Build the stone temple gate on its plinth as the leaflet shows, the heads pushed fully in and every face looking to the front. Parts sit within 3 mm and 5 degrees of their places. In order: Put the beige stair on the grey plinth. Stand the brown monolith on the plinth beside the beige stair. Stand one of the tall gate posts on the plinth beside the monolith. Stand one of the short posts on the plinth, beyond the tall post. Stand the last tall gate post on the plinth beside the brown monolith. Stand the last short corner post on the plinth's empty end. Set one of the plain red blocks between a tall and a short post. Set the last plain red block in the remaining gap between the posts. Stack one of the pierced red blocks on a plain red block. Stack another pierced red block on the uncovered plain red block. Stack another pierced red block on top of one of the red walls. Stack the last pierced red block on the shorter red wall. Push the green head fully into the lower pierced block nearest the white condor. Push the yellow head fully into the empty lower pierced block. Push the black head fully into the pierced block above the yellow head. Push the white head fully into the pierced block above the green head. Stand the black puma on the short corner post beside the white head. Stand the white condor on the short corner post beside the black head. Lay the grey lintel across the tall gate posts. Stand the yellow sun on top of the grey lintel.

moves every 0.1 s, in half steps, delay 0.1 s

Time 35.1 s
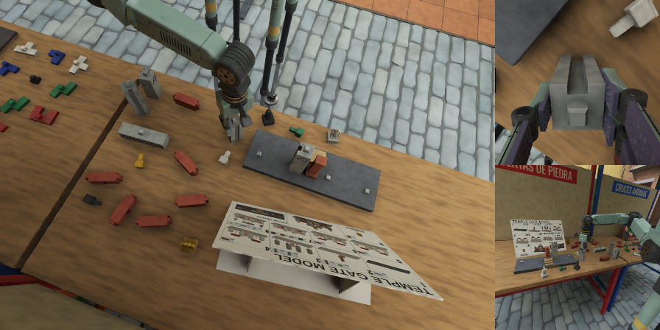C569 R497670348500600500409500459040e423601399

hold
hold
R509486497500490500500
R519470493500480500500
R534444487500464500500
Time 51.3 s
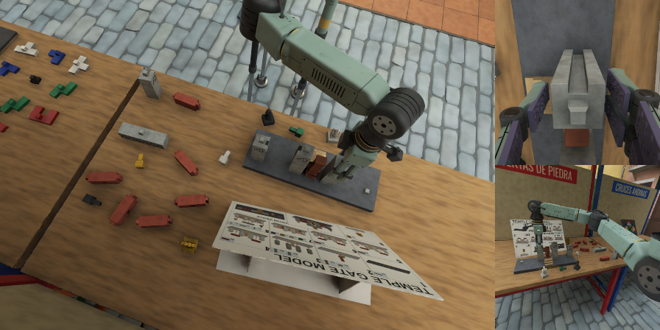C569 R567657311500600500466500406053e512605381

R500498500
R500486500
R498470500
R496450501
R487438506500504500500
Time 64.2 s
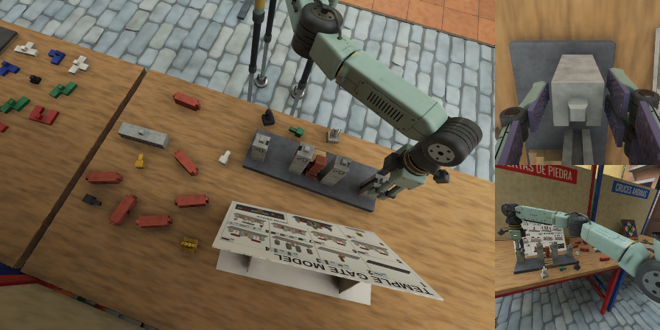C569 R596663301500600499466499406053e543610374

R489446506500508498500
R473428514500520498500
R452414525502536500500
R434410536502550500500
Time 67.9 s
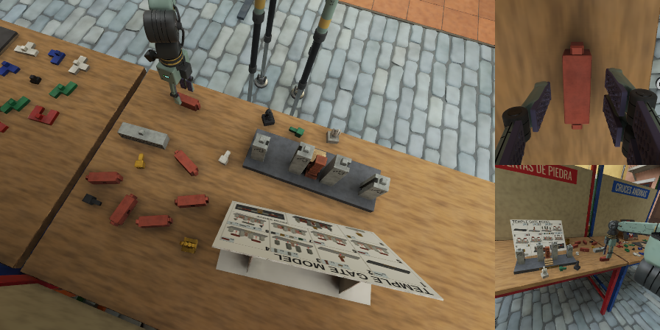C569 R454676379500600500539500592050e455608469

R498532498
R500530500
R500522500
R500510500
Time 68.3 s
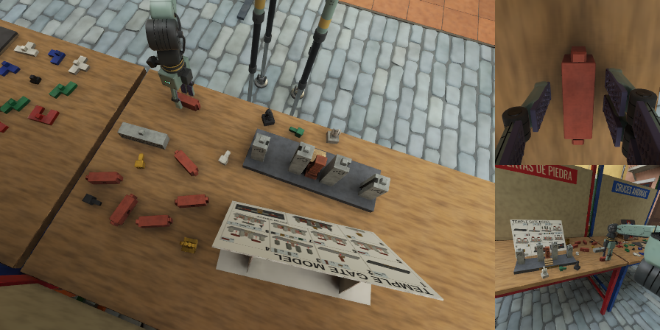C569 R454683379500600500539500592050e454611468

hold
hold
R500500500500500500470
hold
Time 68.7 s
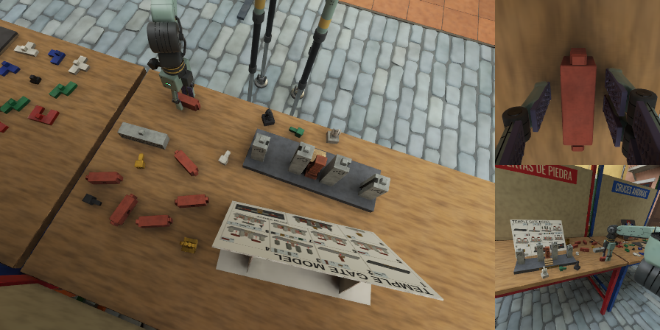C569 R454683379500600500539500592050e454611468

hold
hold
hold
hold
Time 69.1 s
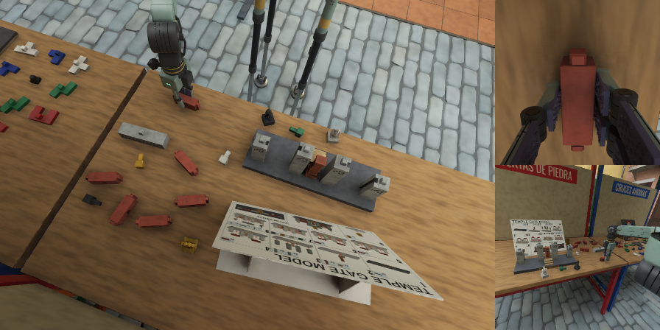C569 R454683379500600500539500592028e454611468

hold
hold
hold
hold
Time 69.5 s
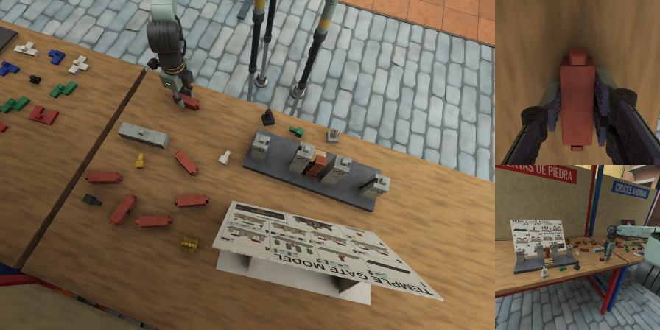C569 R454683379500600500539500592028e454611468

R511490492
R527476480500500500490
R550454463
R566436452
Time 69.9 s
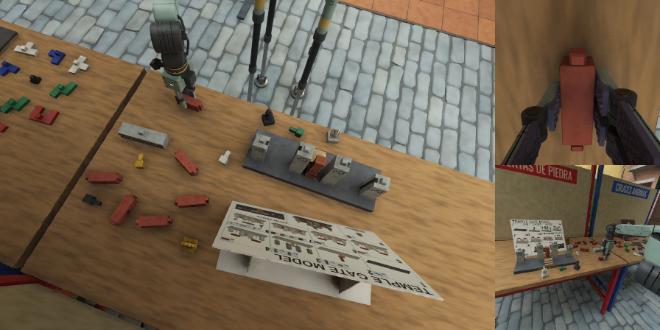C569 R459679375500600500539500592027e455608465

R580426442500498500500
R587422439500496500500
R587422439
R587422437e525464421
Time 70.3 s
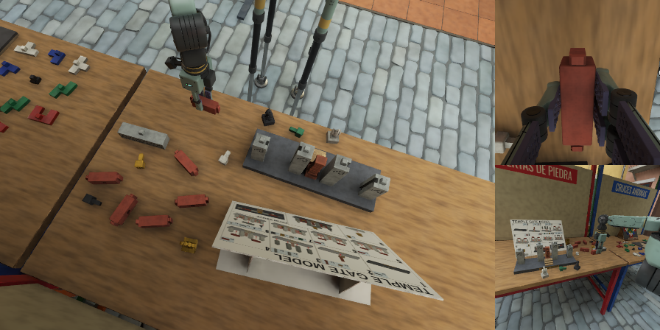C569 R477663362500600500537500593027e458599451

R585426437500498500500e527470421
R587432435
R594446432e533494410
R598462431500498500500e535510404
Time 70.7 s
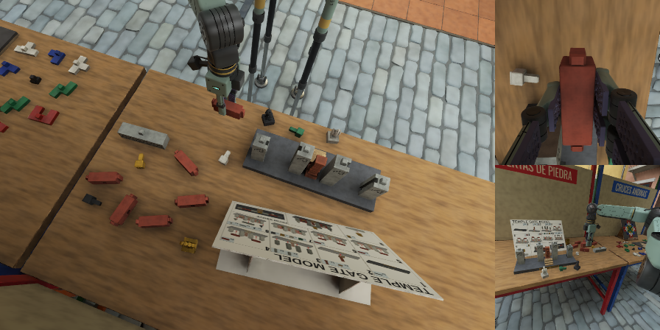C569 R495649349500600500536500593027e464594433

R603476427e544508402
R605484424498498500500
R603488425498498500500
R594490432
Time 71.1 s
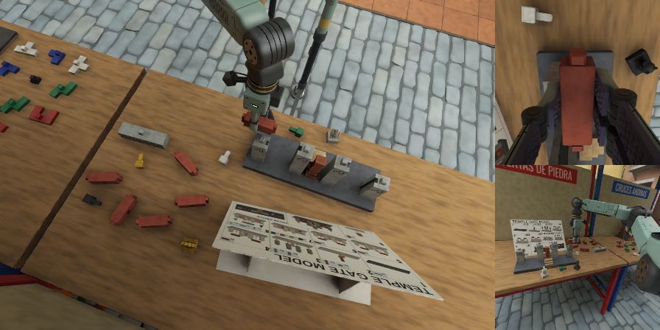C569 R517645333500600501535499594027e476595412

R571492450498498500500
R548494465
R521496483
hold
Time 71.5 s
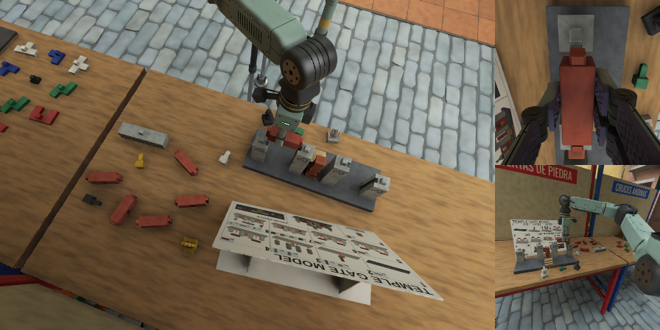C569 R527644325500600500534500594027e483594404

hold
R500500500
hold
R498504500
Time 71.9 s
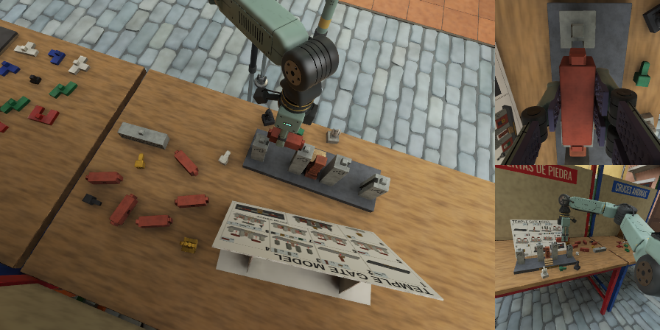C569 R528644325500600500534500594027e484594403

R498506502
R498508502
R500508500
R500510500
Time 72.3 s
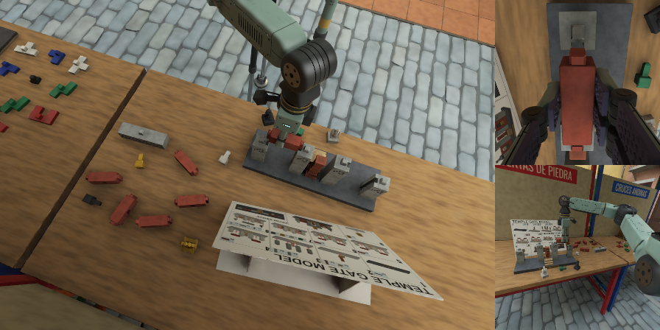C569 R527646325500600500534500594027e483595403

R500510500
R500510500
R502510500
R502510500
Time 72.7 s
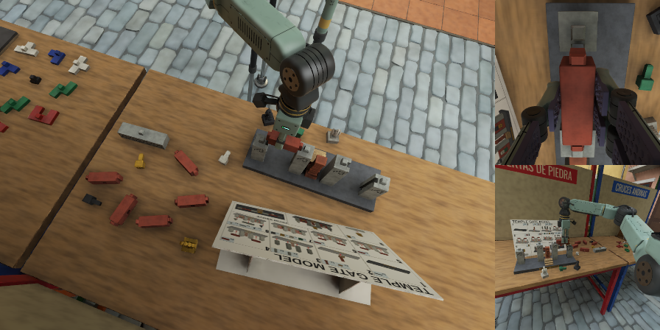C569 R527648325500600500534500594027e483596403

R502510500
R500510498
R500510498
R500510500
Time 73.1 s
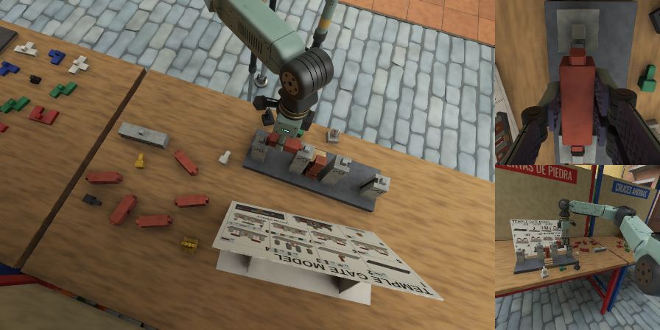C569 R528651325500600500534500594027e483597403

R500510500
R500508500
R500508500
R500510500
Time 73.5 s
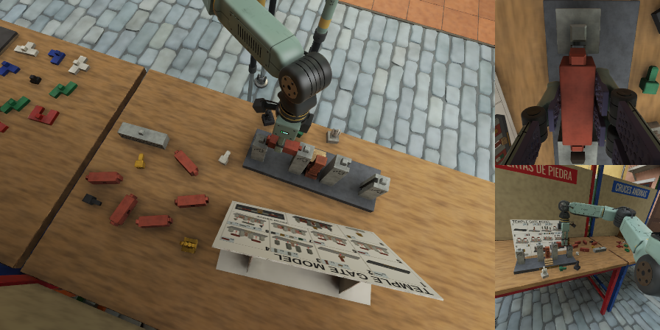C569 R528653325500600500534500594027e482598403

R500510500
R500510500
R500508500
hold
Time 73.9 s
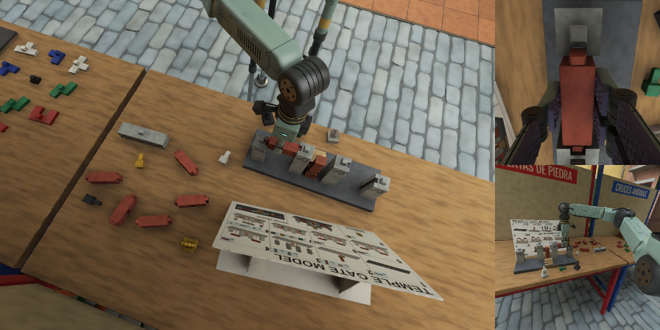C569 R528655325500600500534500594027e482599403

hold
hold
R500506500
R500514500
R500526500
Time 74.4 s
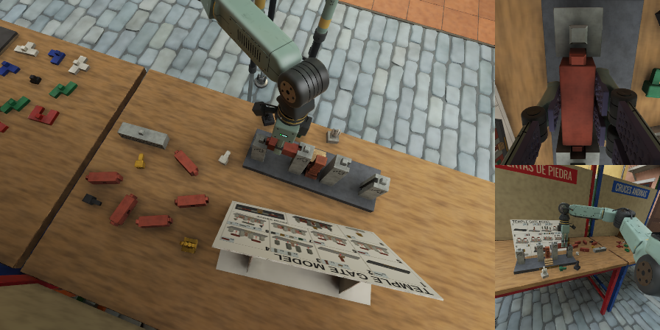C569 R528657325500600500534500594027e482600403

R502534500
R500542500
R500544500
R500544500
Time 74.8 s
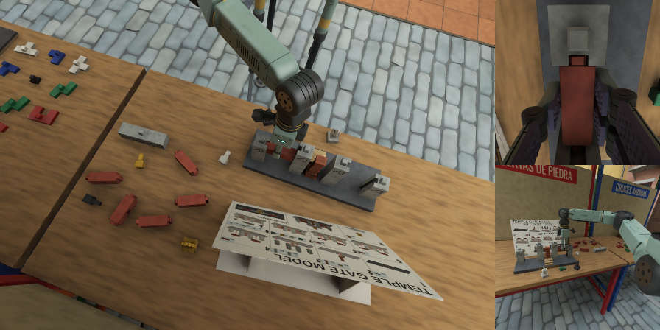C569 R528664325500600500534500594027e481602402

R500544500
R500542500
R502540500
R502534500
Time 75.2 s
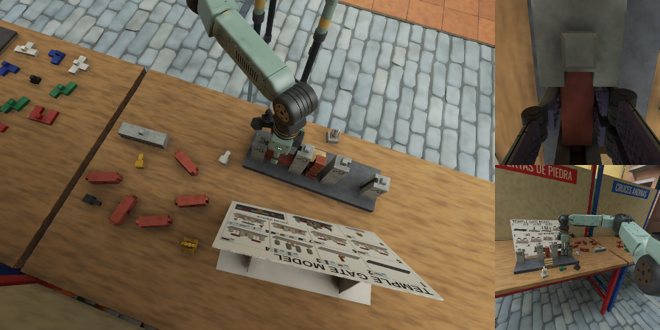C569 R528674325500600500534500594027e480607401

R500526500
R500514500
hold
R500502500
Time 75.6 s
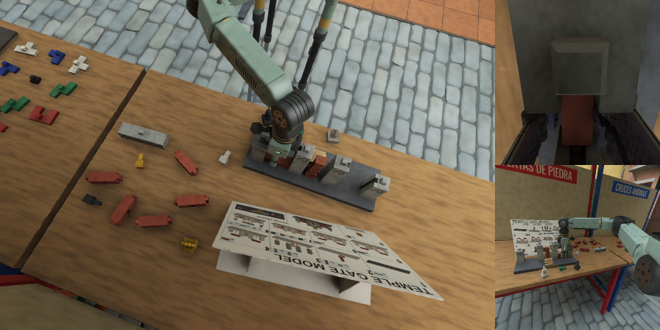C569 R528678325500600500534500594027e479609401

hold
hold
R500502500500500500513
hold
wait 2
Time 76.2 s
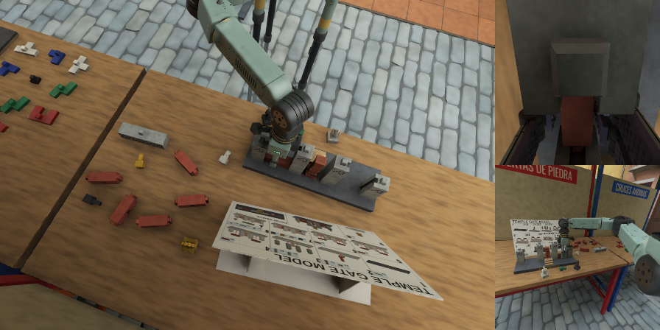C569 R528678325500600500534500594038e479609401

hold
hold
R500494500
R500482500
R500462500
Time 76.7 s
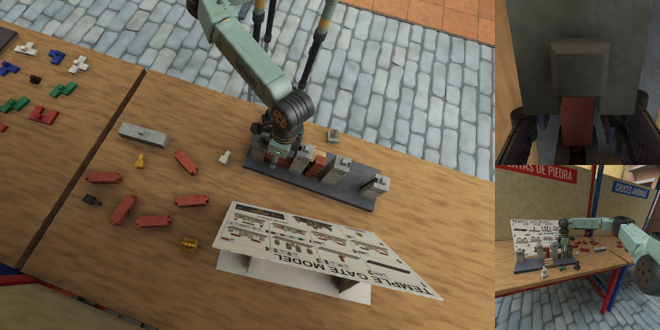C569 R528678325500600500534500594041e479609401

R500442500e504480503
R500424500
R500416500
R496414499502498500500
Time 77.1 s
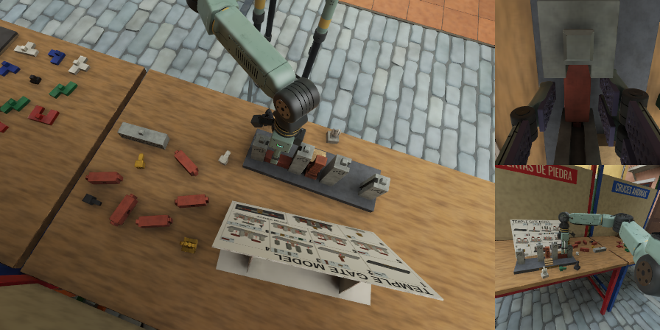C569 R528665325500600500534500594041e481602402

R490422498502496500500
R470436499500488500503
R443458499500478500500
R413482498500470500507
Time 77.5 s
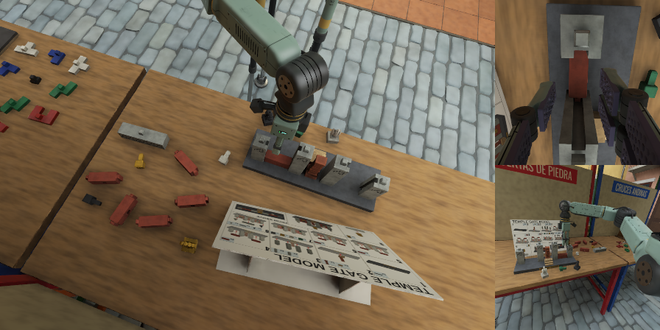C569 R525651325500600500530500595041e482597404

R393500495500462500500
R389514497500460500503
R409524498500466500500
R438530498500476502500
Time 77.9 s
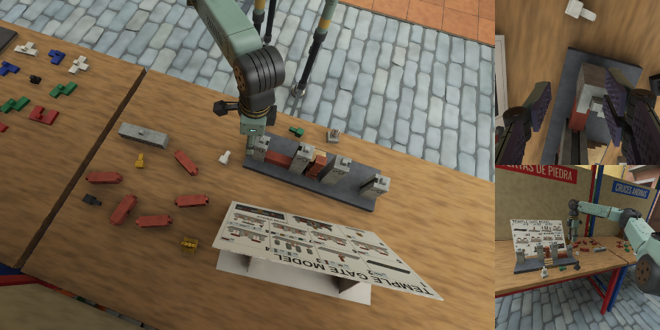C569 R503650325501600500502500600050e474601410

R468526499500486502500
R486518500
hold
R500502500
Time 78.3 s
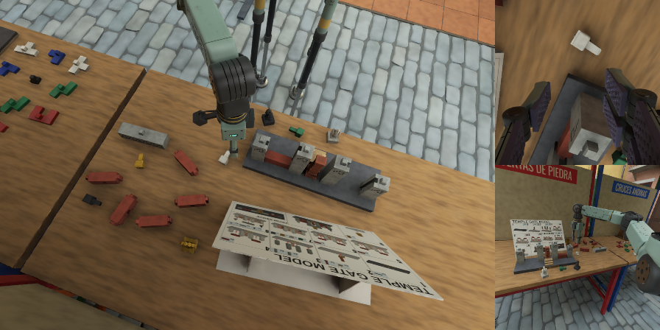C569 R496654324500600500493500600050e473603411

hold
hold
R500500500 B503498500
B510492500
B521485500
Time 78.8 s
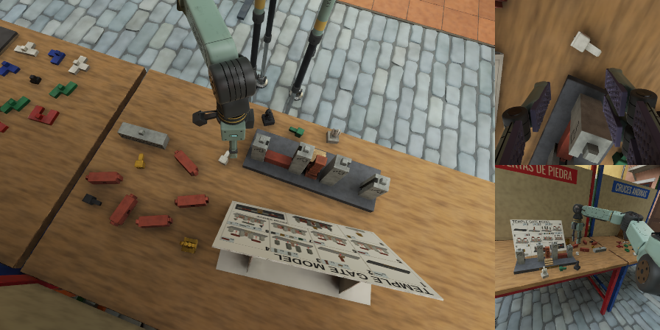C569 R496654324500600500493500600050e473603411

B531477500
B541470500
B548465500
B552462500
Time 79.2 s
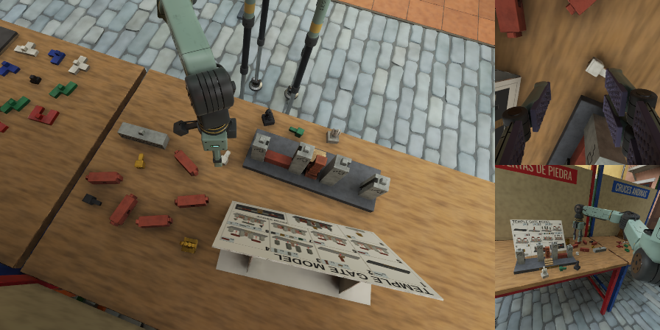C569 R481654315500600500494500600050e455603399

B553462500
B553462500
B550464500
B543468500
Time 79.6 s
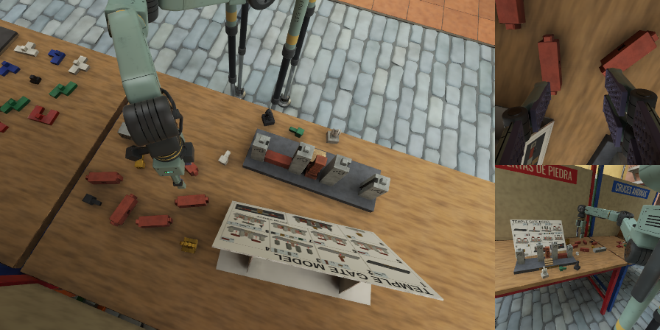C569 R458655299500600500494500600050e433603384

B535474500
B526481500
B515489500
hold
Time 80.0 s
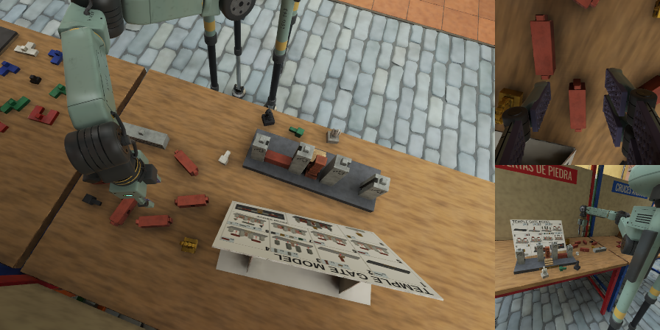C569 R445655290500600500494500600050e422603377

hold
hold
hold
hold
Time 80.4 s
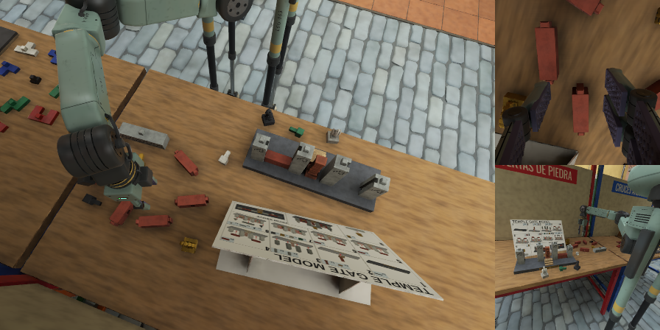C569 R444654290500600500493500600050e421603376

hold
R500500500
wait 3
R497512493
R494526485
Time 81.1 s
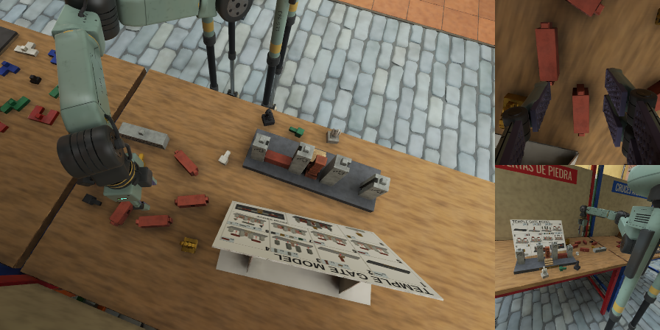C569 R444655289500600500494500600050e421603376

R492548474
R489562468
R486572461
R486570461
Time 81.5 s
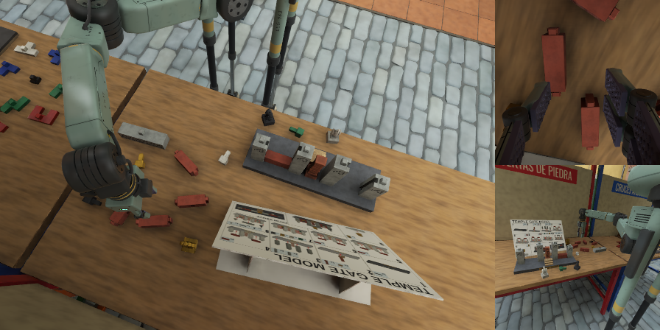C569 R442665284500600501494500600050e423610371

R491556470
R493538481
R496518489
hold
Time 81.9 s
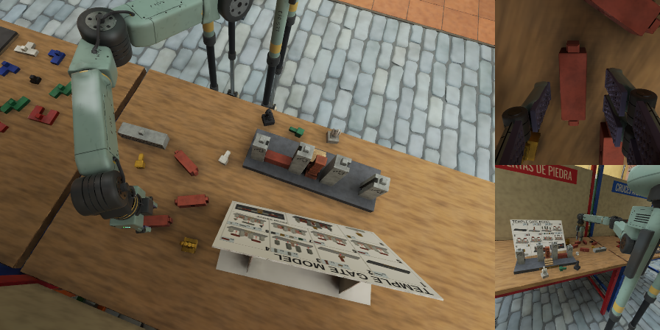C569 R440675278500600500494500600050e425615367

hold
hold
hold
R500506500
R500514500
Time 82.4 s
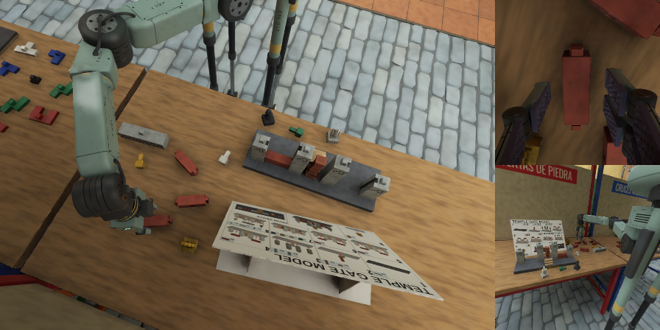C569 R440676278500600500494500600050e425615367

R500526500
R500530498
R500530498
R500522500
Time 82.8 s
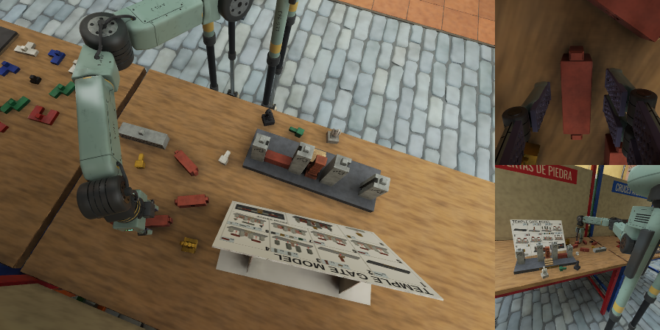C569 R440680278500600500494500600050e425617367

R500514502
hold
R500500500
R500498498500500500470
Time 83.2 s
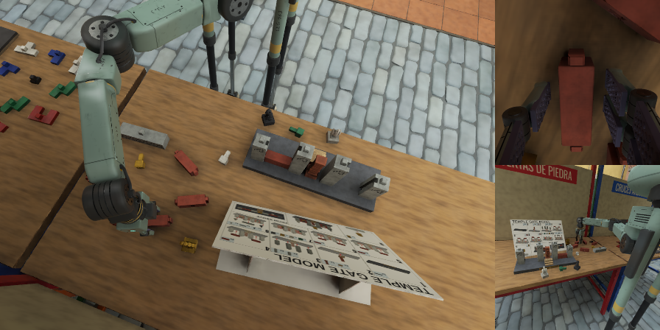C569 R440683278500600500494500600050e425618367

hold
R500500500
hold
hold
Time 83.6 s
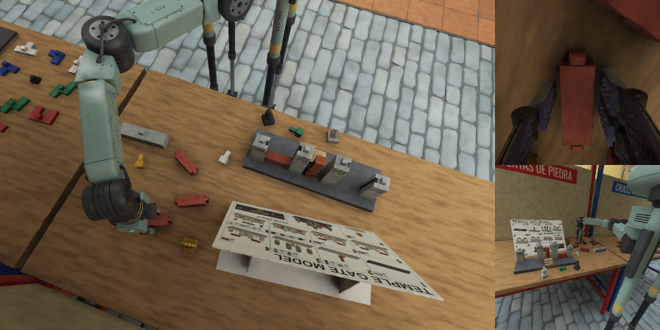C569 R440683278500600500494500600031e425618367

hold
hold
hold
hold
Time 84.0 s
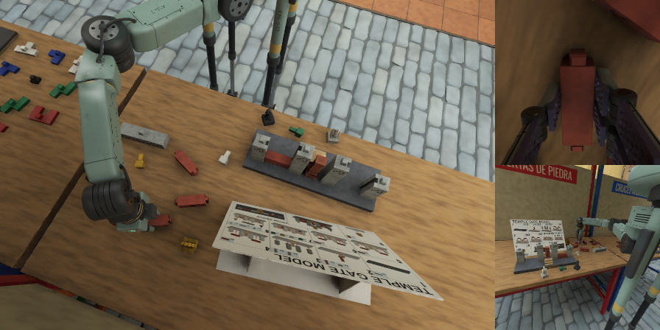C569 R440683278500600500494500600028e425618367

hold
R500500500500500500490
hold
hold
hold
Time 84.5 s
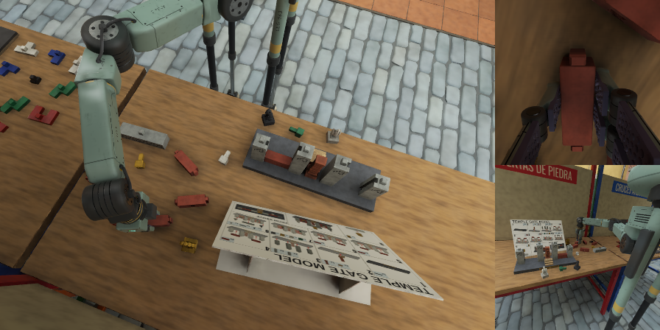C569 R440683278500600500494500600027e425618367

hold
R504486501500496500500
R508468499500492500500
R521436497500480500500
R533414497500468500500
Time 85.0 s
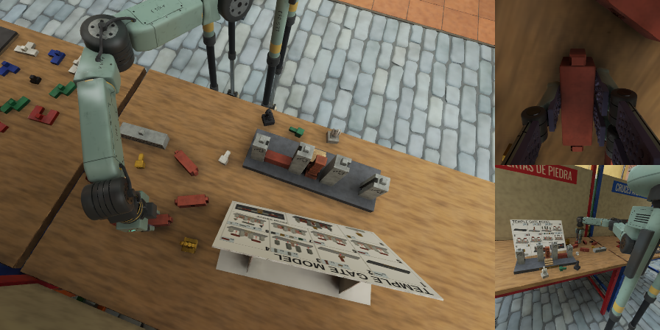C569 R441679278500600500489500599027e426615367

R553400498500452500500
R566402502500442500500
R585420511502438500500
R600440522502436498500
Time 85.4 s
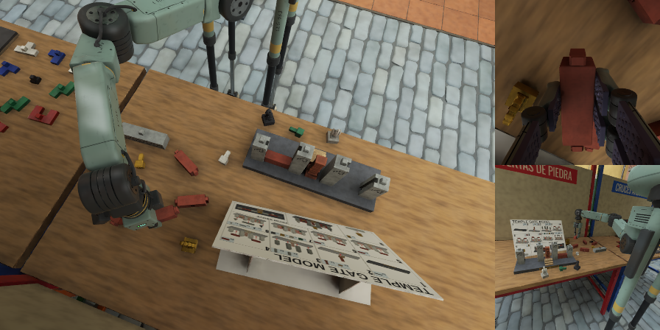C569 R452660278500600500456500590027e430606365

R612458532500436498500
R617470539500438498500
R621474539500438500500
R626476536502436500500
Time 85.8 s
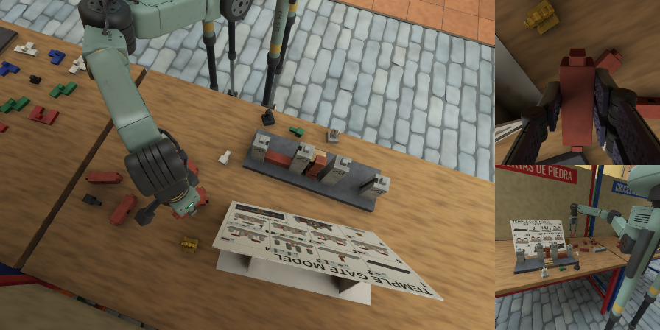C569 R472652284500600500424500565027e432603364

R625476530502436498500
R625480526502438498500
R628478524500438498500e557502460
R630478525500436498500
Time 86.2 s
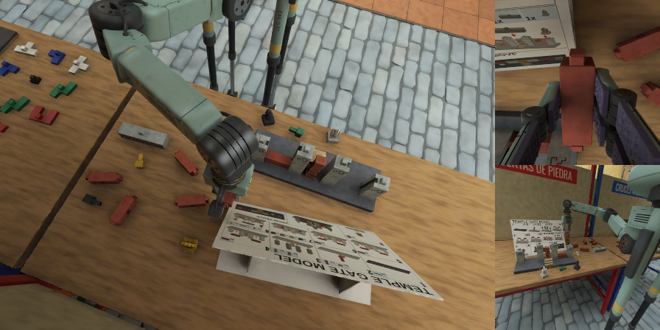C569 R502647291500600500402500519027e444601356

R628480524500436498500
R626480522500438500500
R630478523500436500500
R630478525498436500500
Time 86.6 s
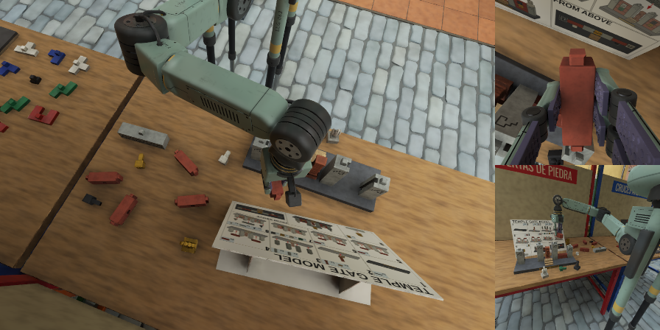C569 R525643295500600501402500479027e456600349

R624478524498438498500
R628478524500438498500
R628478522500438498500
R630480523500436500500
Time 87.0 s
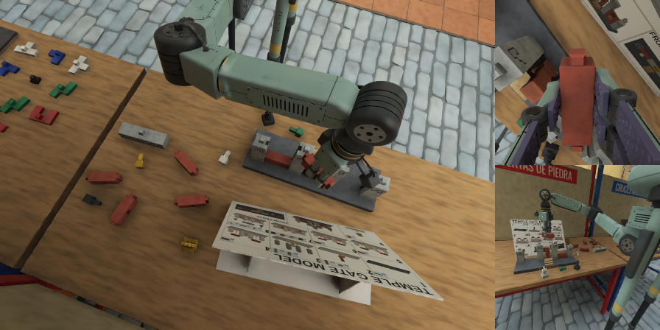C569 R551639300500600501421500438027e475599344

R622486521498440500500
R612494522498444498500
R583514515498458498500
R555532509498472498500
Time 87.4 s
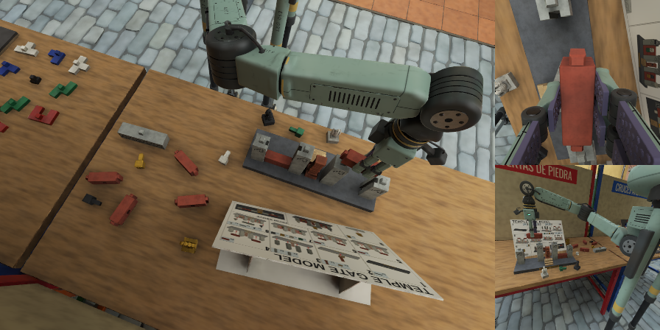C569 R577636304500600501454500411027e499599343

R524540502500488500500
R508534501500496500500
R500520500
hold
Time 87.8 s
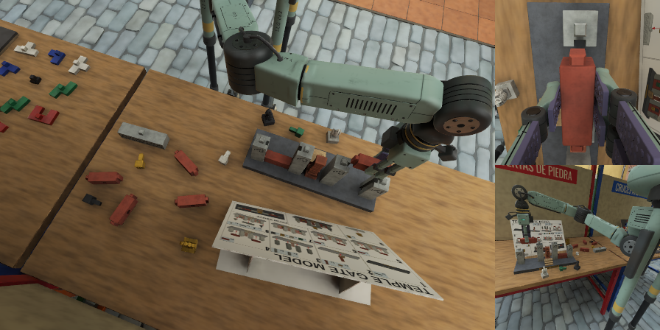C569 R584643305500600500467500406027e504602342

hold
hold
R500500500
R500504498
R501506496
